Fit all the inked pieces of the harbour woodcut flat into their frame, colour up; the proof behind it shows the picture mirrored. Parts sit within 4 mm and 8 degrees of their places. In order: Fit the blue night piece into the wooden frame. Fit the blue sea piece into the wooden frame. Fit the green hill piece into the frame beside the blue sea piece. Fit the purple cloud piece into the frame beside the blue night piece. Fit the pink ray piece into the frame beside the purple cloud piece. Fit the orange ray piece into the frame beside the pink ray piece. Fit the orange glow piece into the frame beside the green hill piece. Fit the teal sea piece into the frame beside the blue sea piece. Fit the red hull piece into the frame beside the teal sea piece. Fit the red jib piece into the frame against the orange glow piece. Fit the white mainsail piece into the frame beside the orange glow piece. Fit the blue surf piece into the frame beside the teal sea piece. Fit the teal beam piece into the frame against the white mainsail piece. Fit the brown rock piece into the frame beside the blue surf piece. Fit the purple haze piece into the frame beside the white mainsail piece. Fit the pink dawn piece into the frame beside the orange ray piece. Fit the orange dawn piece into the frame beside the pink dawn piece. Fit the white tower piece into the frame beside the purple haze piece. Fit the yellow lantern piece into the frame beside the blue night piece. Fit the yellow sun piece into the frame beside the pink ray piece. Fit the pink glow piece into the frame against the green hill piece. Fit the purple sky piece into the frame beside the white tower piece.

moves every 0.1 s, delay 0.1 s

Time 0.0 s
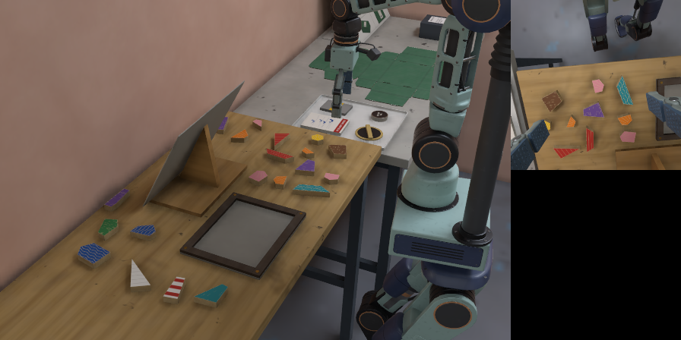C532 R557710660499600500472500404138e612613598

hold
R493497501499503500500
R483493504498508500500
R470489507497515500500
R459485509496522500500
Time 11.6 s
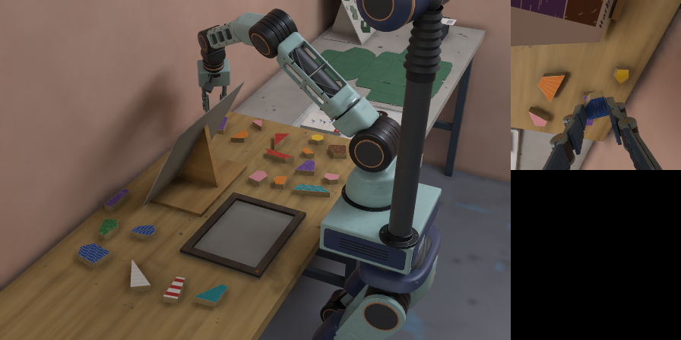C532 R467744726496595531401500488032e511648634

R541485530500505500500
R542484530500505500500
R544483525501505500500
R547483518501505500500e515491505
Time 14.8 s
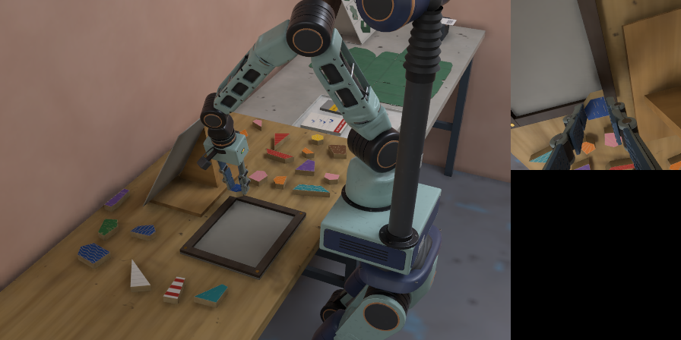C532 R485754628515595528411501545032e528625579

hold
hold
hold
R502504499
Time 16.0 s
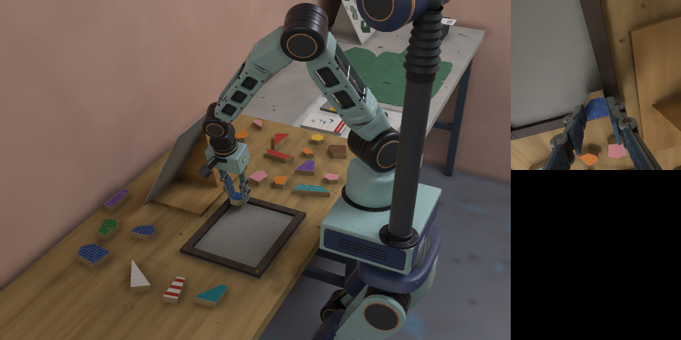C532 R486760627514595527411500545032e524627578

R499507503
hold
hold
hold
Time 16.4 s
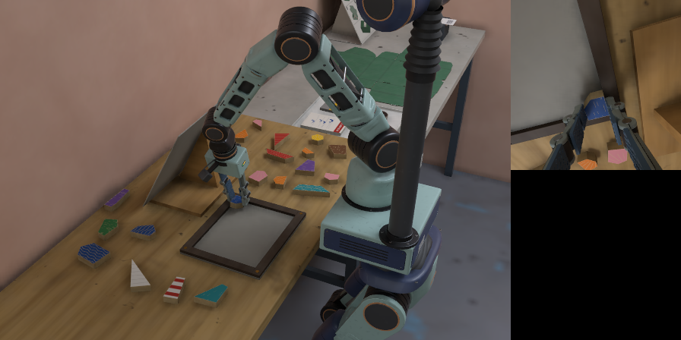C532 R486763628514595527410500545032e522629579

R500500500500500500526
hold
hold
hold
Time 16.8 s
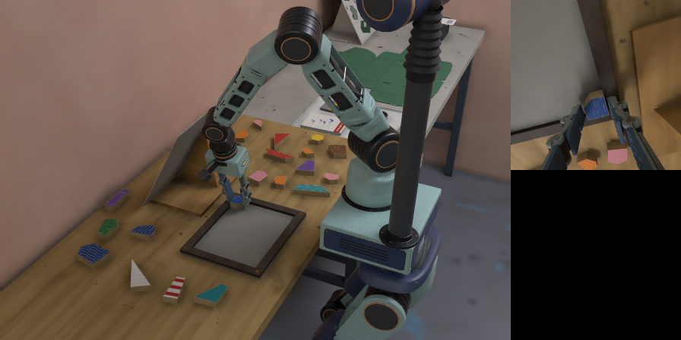C532 R486763628514595527410500544045e522629579

hold
hold
R499493499500499500500
R498482497499497500500
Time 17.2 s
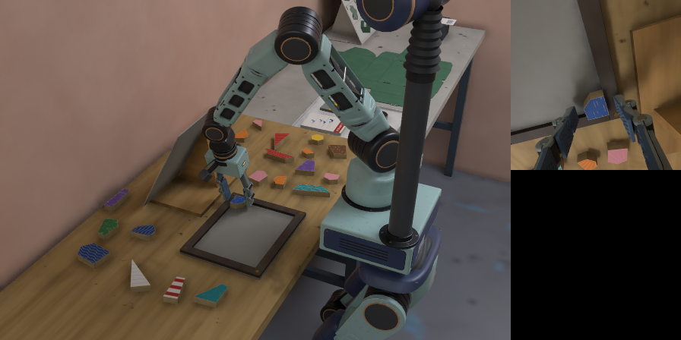C532 R486763628514595527410500545058e522629579

R495477486498493501500
R488478469498489501500
R483485456497486501500
R480493451496483501500
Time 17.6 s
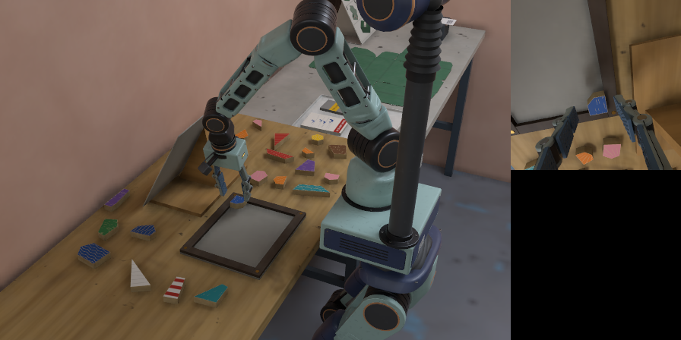C532 R483754621510596526406500535058e531623579

R477498453496482500500
R473500457496482500500
R467501463495482500500
R463501468495482500500
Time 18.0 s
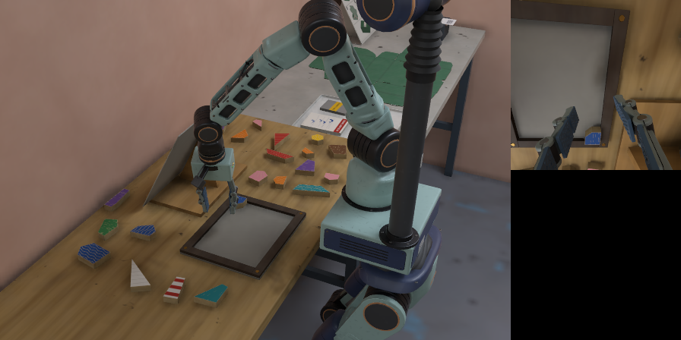C532 R473752600503597523400501509058e533623575

R459501475495482500500
R457501479495481500500
R456501483495481500500
R455501486495482500500
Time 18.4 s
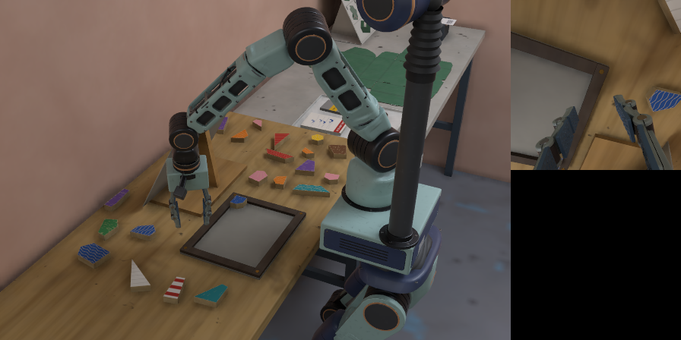C532 R456753588498599516402501481058e525628574

R454500489495482499500
R453500490495482499500
R452501491496482499500
R451501491496482499500
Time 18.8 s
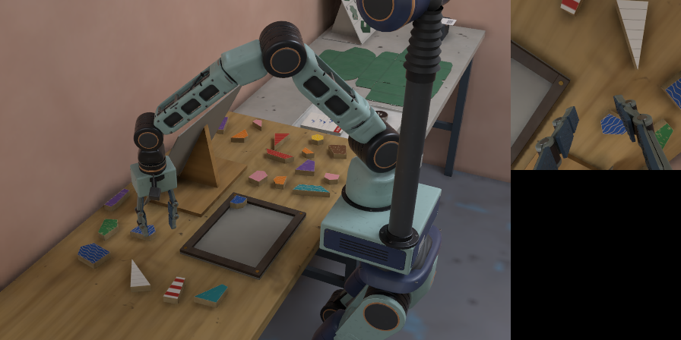C532 R436752582497600509411501454058e512637577

R449501490496482499500
R448502490496482499500
R450503490497484499500
R456505491498487499500
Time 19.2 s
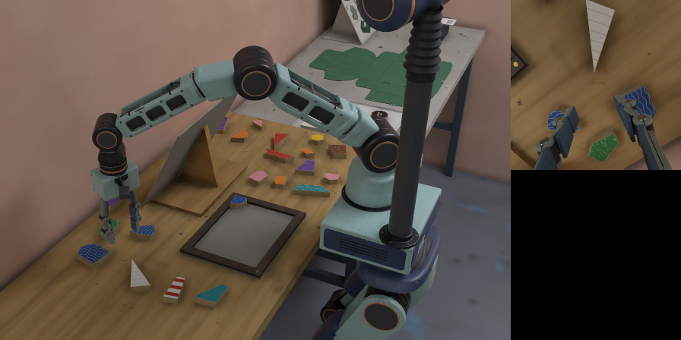C532 R414753577498600503427501432058e497653581

R467506493498491499500
R478507496499494500500
R488506497499496501500
R495503498
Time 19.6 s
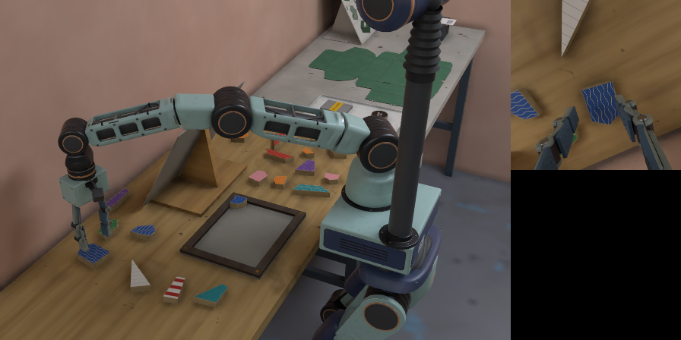C532 R399755574501600500439501421058e485677583

R498500500
hold
hold
R502506498500500500512
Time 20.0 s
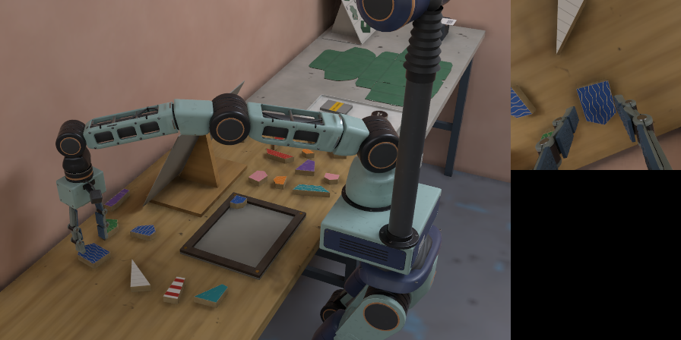C532 R398756574500600500440500420058e484679584

R503513496500500501500
R503516496
R502514498
R501512499
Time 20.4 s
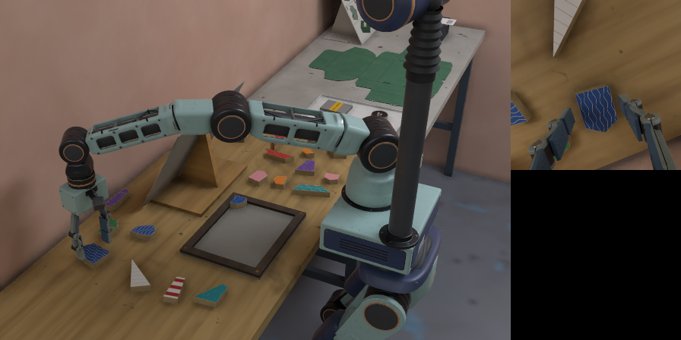C532 R399760572499600500440499420070e485677583

R500510499
R500505500
R500502500
hold
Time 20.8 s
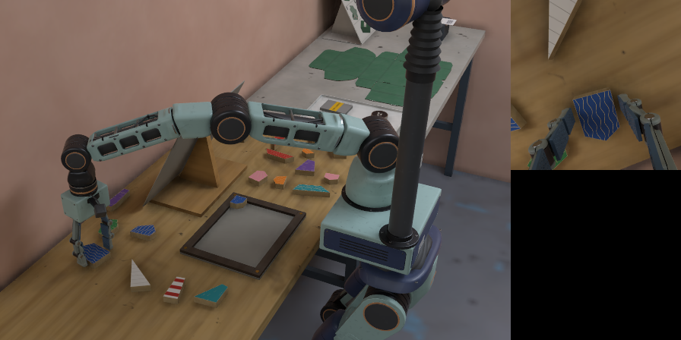C532 R399764572499600500440499420070e485678582

hold
R500500500500500500479
hold
hold
hold
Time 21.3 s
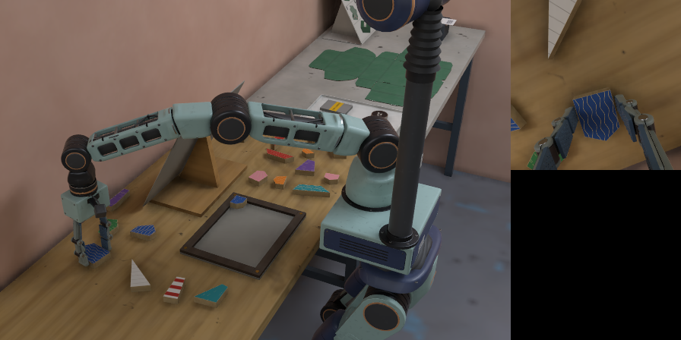C532 R399764572499600500440499420055e485678582

hold
hold
R501494500500501500494
R503484500500502500500
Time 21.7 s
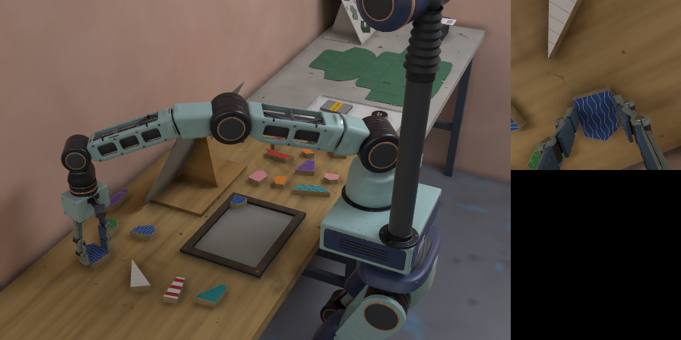C532 R399764572499600500440499420054e485678582

R512479499500505500500
R527483499500510500500
R539487499501514500500
R545491499501517499500
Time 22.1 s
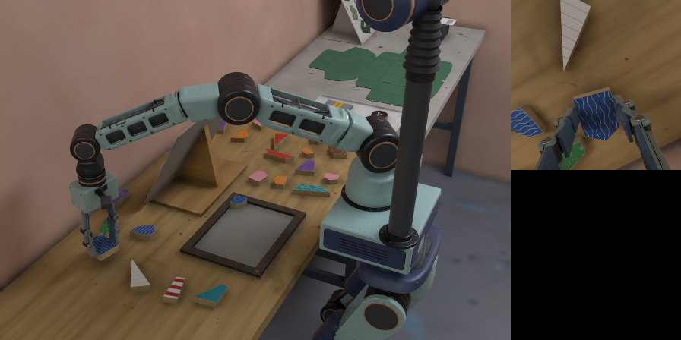C532 R410756572498600500429499430054e493659581

R545496498500518499500
R544499499500518499500
R542499498500518499500
R541500498500518499500
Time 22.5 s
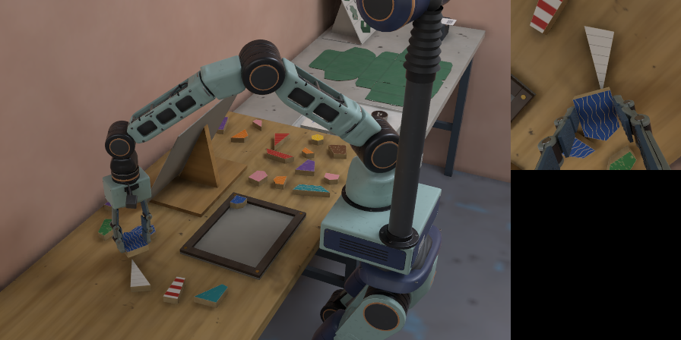C532 R427755572498600500414499449054e503646578

R539500499500517499500
R539499499500518499500
R539499498500518499500
R539499498500518499500
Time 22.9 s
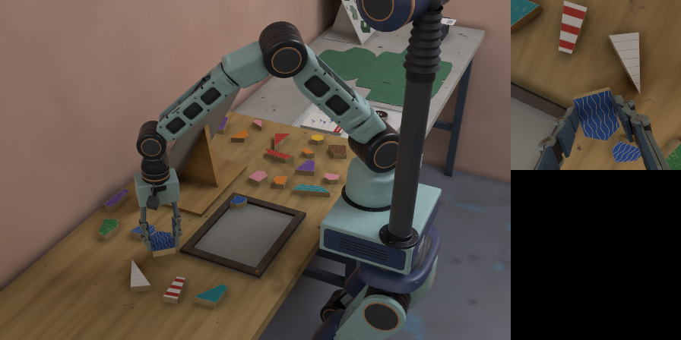C532 R444755571499600500403499474054e514635576

R538500498500518499500
R538500499500518499500
R539499499500518499500
R541499498500517499500
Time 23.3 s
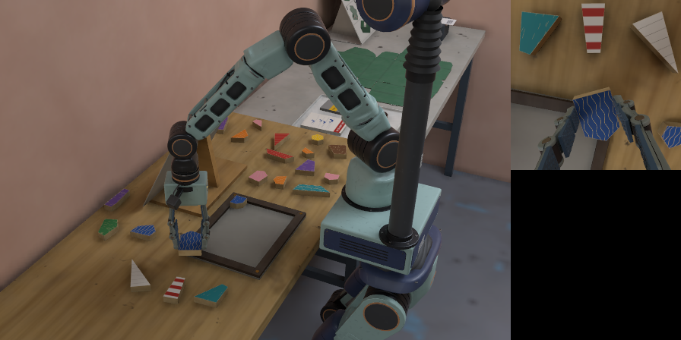C532 R461756571499600500400499502054e525628575

R543499498500517500500
R545500498500518500500
R543500498500517499500
R539501498501515499500
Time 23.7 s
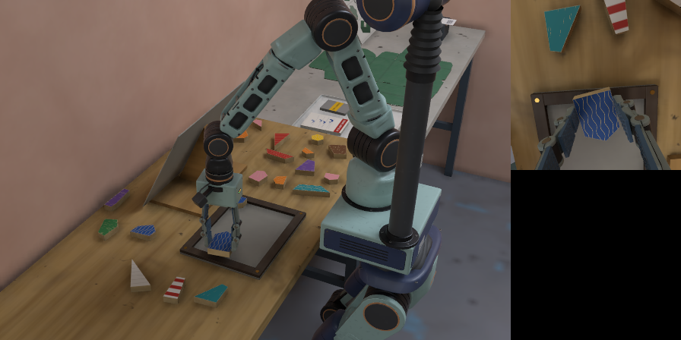C532 R481756570498600499404499529054e538621576

R534501499501511499500
R525501499500508499500
R515502499500505499500
R507502500500502499500
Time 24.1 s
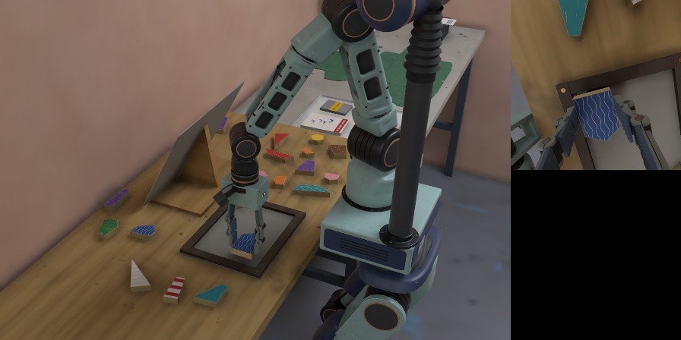C532 R494756570499600500410499544054e547617579

hold
hold
hold
R500502500
R501505500
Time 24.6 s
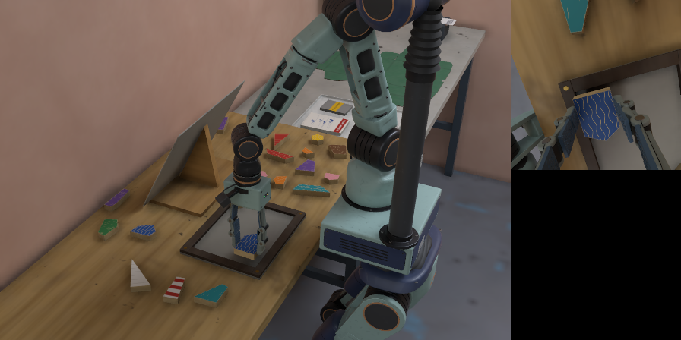C532 R495757570499600500410500545054e547617579

R501508500
R500509500
R500509501
R501508500
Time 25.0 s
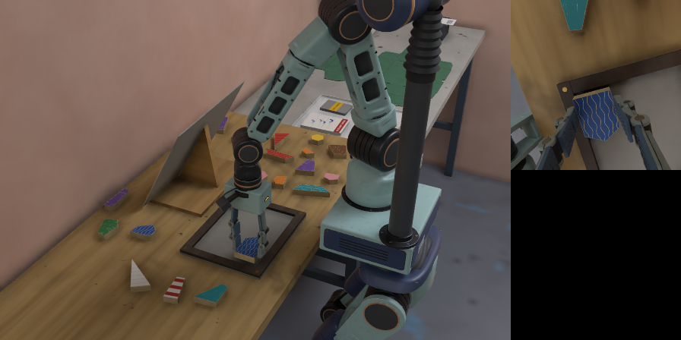C532 R495760570500600500410500545054e545618577

R501507498499500500500
R502507498
hold
R500501499
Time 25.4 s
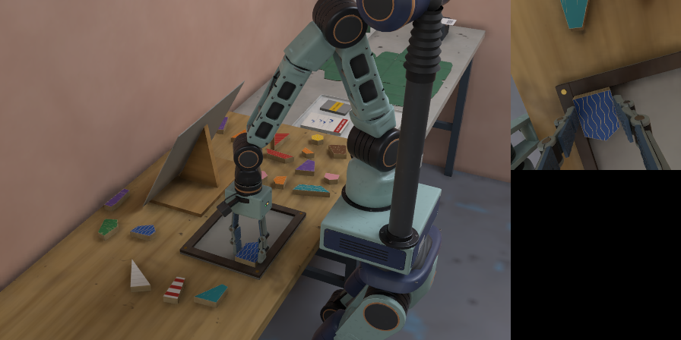C532 R495763569500600499410500544054e542619576

hold
R500500500
hold
hold
R500500500500500500526
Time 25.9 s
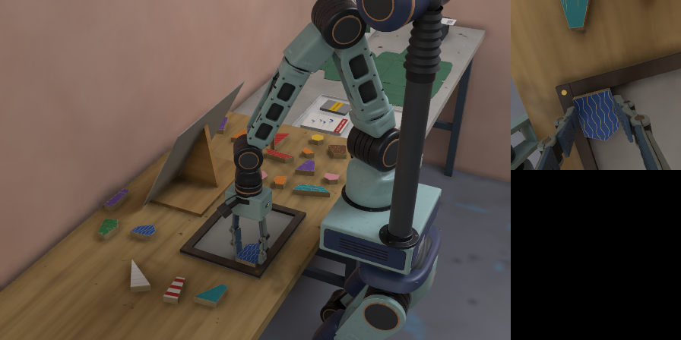C532 R496763569500600499410500544054e542619576

hold
hold
hold
hold
